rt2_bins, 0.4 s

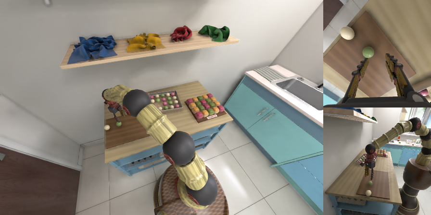R 670 358 949, 0 -1 -100, 79 -61 0, 56. Base. Camera 53 174 1742, 61 -19 -77, -29 -96 1

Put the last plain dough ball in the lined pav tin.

0 114 201 126 128 128 136 147 128 128 128
